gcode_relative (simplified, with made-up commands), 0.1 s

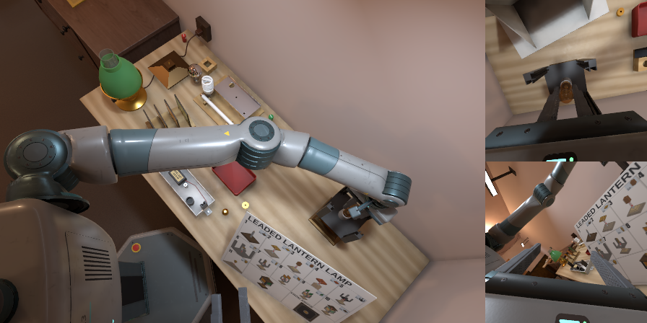R 366 -85 1033, 13 99 5, 51 -3 -86, 128. L 788 69 988, 0 0 -100, -44 90 0, 31. Base. Camera 382 -32 1927, 10 33 -94, 98 -22 3

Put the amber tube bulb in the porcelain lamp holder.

T2 G91 G1 X0.0 Y0.0 Z0.0 A0.0 B0.0 C-11.1 S29.4
